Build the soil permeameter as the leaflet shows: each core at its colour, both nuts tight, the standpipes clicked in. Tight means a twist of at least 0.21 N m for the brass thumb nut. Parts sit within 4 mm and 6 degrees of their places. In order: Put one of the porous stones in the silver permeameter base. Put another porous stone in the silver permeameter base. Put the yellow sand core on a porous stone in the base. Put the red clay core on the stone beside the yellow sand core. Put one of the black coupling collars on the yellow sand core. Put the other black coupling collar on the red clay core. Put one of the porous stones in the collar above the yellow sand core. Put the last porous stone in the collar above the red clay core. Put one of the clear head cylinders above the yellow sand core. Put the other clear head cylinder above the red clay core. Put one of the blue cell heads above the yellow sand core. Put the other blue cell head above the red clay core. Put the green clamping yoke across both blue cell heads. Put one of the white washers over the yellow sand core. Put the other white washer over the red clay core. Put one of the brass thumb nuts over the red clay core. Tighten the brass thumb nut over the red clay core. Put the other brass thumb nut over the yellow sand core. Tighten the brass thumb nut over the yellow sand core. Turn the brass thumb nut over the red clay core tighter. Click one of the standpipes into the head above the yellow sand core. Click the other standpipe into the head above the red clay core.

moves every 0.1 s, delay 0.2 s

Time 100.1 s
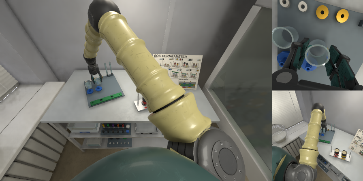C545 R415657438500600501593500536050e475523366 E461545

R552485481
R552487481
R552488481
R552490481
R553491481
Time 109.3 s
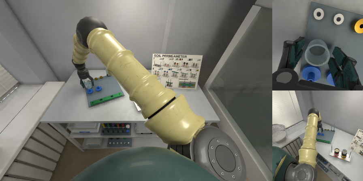C545 R392666432500600500593500536070e460538362 E461545

R500500500500500500460
R500500500500500500460
R500500500500500500490
R500500499500500500490
R500500499500500500490
hold
R500500500
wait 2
R500494500
R502487499
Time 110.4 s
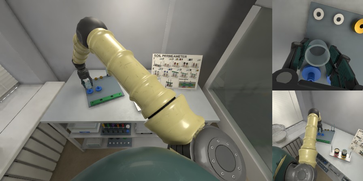C545 R392666432500600500593500536050e460538362 E461545

R512480495
R523475491
R534472487
R542472484
R545473483
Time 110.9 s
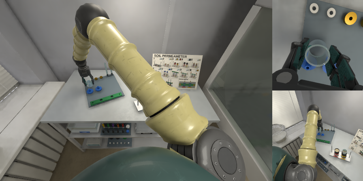C545 R397659430500600501593500536050e464528360 E461545

R546474482
R546476482
R547477482
R548478482
R548479482
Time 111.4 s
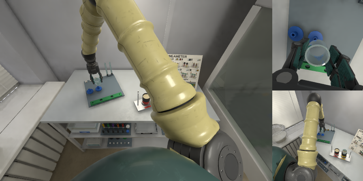C545 R423643420499600501593500536050e479504355 E461545

R547480482
R548480482
R548481482
R549482482e538474489
R549483481e538476488
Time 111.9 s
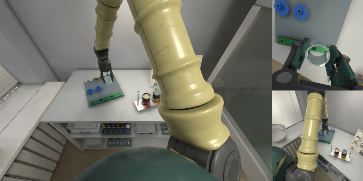C545 R449632410499600501593500536050e496485348 E461545

R550484481e537477485
R550485481e535479484
R549486481e535481483
R550488481e534482483
R551490481e534484483
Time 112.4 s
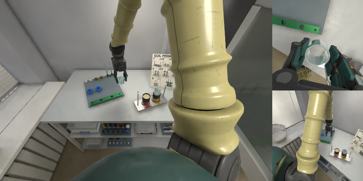C545 R476624400499600501593500536050e517472340 E461545

R551493481e533486483
R551497481e532489484
R551502482e530492488
R549509482e525496493
R540520485e514503505
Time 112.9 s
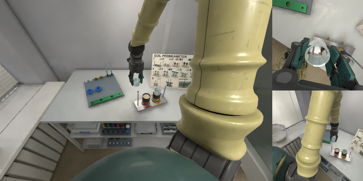C545 R501620391499600501593500536050e536464331 E461545

R530529489e504509516
R516534495e492514525
R506533498e486517527
R501525500e487514521
R500516500e492510514
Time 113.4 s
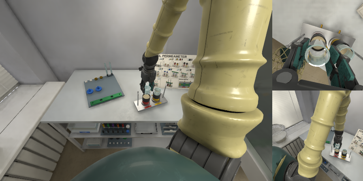C545 R520632384500600500593500536050e544467336 E461545

R500508499e496506508
R500504499e498503504
Re499501502
R499500500
hold
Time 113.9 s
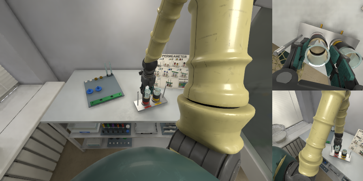C545 R520641384500600500593500536050e539471343 E461545

hold
hold
R500502500
R500504500
R499505500
R499505499
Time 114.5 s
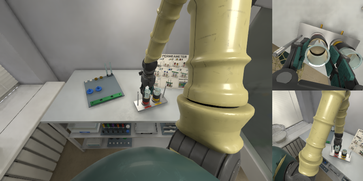C545 R520641384500600500593500536050e539472344 E461545

R500504499
R500504499
R500505500
R500505500
hold
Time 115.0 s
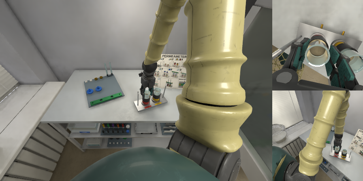C545 R520644384500600500593500536050e538473346 E461545

R500500499500500500515
R500500499500500500511
hold
hold
R499499500
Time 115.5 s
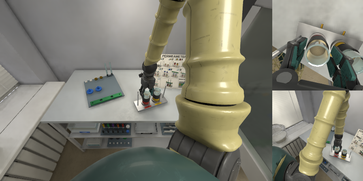C545 R520645384500600500593500536062e537474347 E461545

hold
hold
hold
R500493500
R500484500
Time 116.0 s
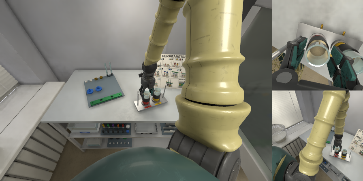C545 R520645384500600500593500536062e537474347 E461545

R500469499
R498458499
R490456503
R480461507
R466471513
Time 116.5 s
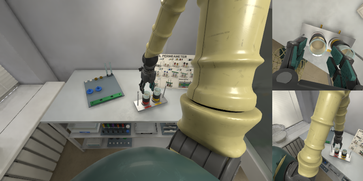C545 R519631384500600500593500536062e542467337 E461545

R456483516499500500475
R451493518
R450499519
R450505519
R450509518
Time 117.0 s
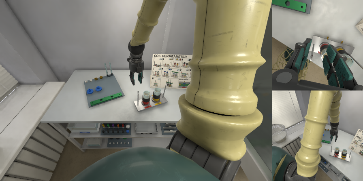C545 R499620392501600500593500536037e535464331 E461545

R450512518
R451513519501500501500
R451515518
R452516518
R452518518
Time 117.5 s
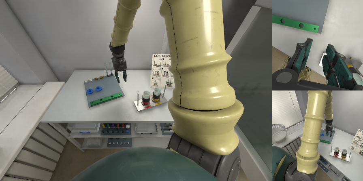C545 R472625402501600500593499536037e516472340 E461545

R453519518
R454521517
R454522517
R454523517e471532517
R455524517
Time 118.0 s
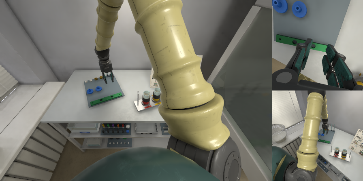C545 R446635411501600500593500536037e497485348 E461545

R457525517
R459526515
R467524513
R475522510
R485516506
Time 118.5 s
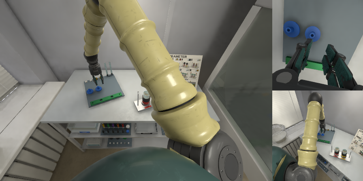C545 R423648420500600499593500536037e481503356 E461545

R493512503
R498505501
hold
R500500500
hold
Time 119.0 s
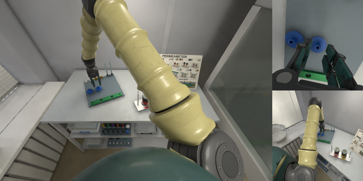C545 R417655422500600500593500536037e474512359 E461545

R500501500
R500506499
R501513499
R500519500
R500521500
R500516499
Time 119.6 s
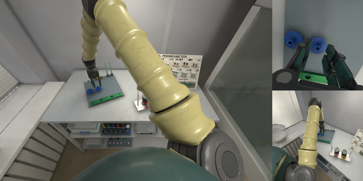C545 R417658422500600500593500536037e474514360 E461545

R500509499
R500503500
hold
R500500500
R500500499500500500464
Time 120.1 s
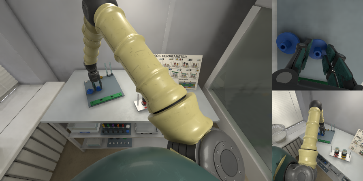C545 R417665422500600500593500536037e472519362 E461545

hold
hold
hold
hold
hold
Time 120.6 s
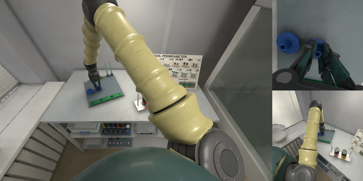C545 R417665422500600500593500536016e472519362 E461545

hold
hold
R500493500
R502484499
R512474496
R525468493
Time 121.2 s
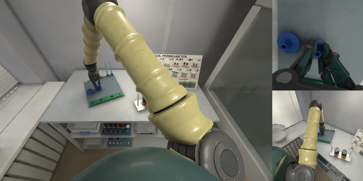C545 R417663422500600500593500536015e472518361 E461545

R536468491
R543471490
R547475488
R548478488
R548480488
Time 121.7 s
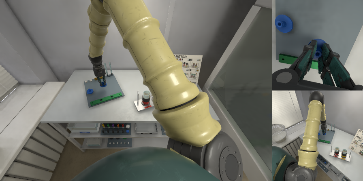C545 R434647418499600501593501536015e484501357 E461545

R550481487
R550482487
R551483487
R550485487
R550486488
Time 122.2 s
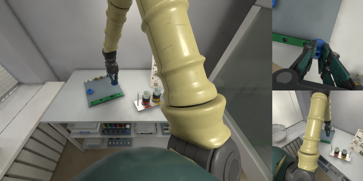C545 R461637411499600501593501536015e503485352 E461545

R551487487
R551488487e538484489
R552489487
R552490487
R552491487
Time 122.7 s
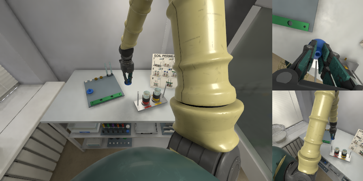C545 R489630405499600500593501536015e523475346 E461545

R552492487
R552493487
R553495487
R552499488
R549502488
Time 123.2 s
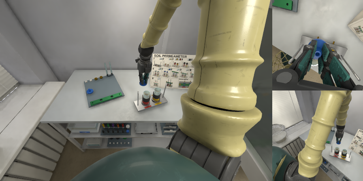C545 R517625398499600500593501536015e544468338 E461545

R542507489
R533510492
R521511496
R510510498
R503507499
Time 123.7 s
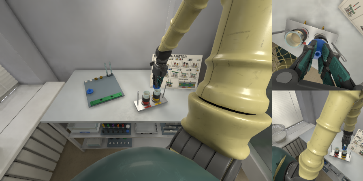C545 R540628392499600500593501536015e559467334 E461545

R501504500
hold
hold
hold
hold
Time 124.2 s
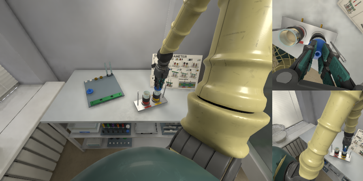C545 R541631392500600500593500536015e559468337 E461545

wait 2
R500501499
R500503499
R500504500
R500504500
R500504500
R500505499
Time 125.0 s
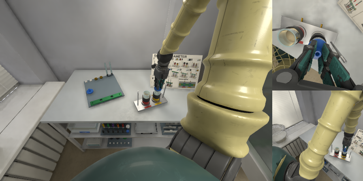C545 R541633392500600500593500536015e558469338 E461545

R499505499
R499504500
R500503500
hold
R500500499500500500514
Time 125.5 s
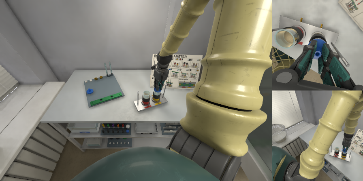C545 R541635392500600500593500536015e558470340 E461545

R500500499500500500513
hold
hold
hold
hold
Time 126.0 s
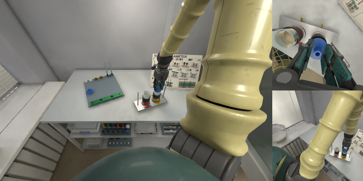C545 R541636392500600500593500536030e558471340 E461545

hold
hold
hold
R500493500
R499485500
R497478499
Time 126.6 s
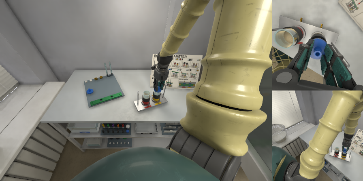C545 R541635392500600500593500536029e558471340 E461545

R492475500e505489481
R479478503
R465485506
R453493508
R447498508500500500508
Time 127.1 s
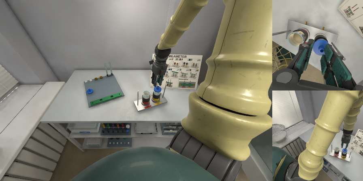C545 R535624393500600500593500536029e558466332 E461545

R447502508500500500500
R448504508
R448507508
R448508508
R448508508
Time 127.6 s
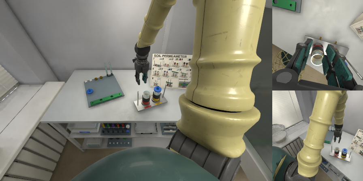C545 R507625397501600500593499536037e539467336 E461545

R448509508
R448510508
R449511509
R448511509
R448511508
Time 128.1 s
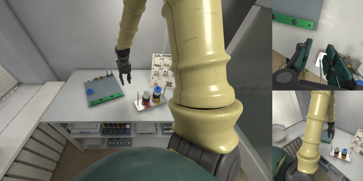C545 R479630402501600500593499536037e518473343 E461545

R448512508
R449512508e470520510
R449513509
R450513509
R449514508
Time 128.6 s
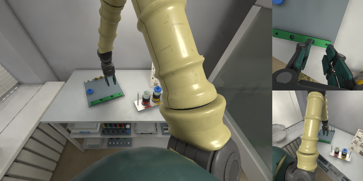C545 R451637406501600500593499536037e499483347 E461545

R449514508
R450515508
R451515509
R452516509
R453516508
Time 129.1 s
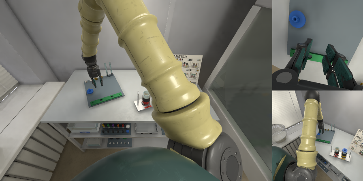C545 R423645410501600500593500536037e480497350 E461545

R461515507
R469514505
R481510503
R490507502
R496503501
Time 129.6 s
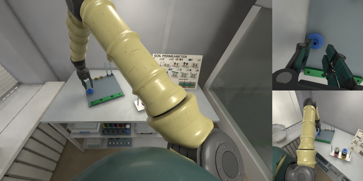C545 R402653414501600500593500536037e466513352 E461545

hold
R500500500
hold
R500501500
R500506500
R500513500
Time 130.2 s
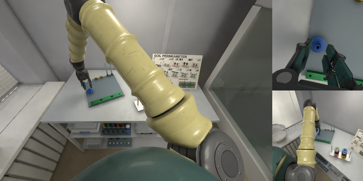C545 R400654414500600500593500536037e464515353 E461545

R500519500
R500521500
R500516500
R500509500
R500503500
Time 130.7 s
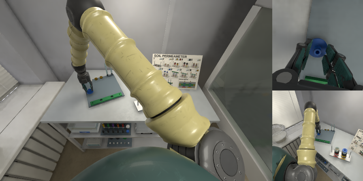C545 R400663414500600500593500536037e462520354 E461545

hold
R500500500500500500464
hold
hold
hold
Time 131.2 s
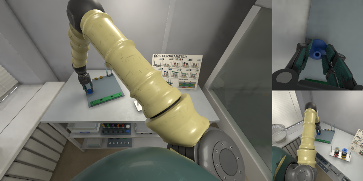C545 R400665415500600500593500536028e462522355 E461545

R500500499
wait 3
R500494500
R502487499
R511480497
R521475494
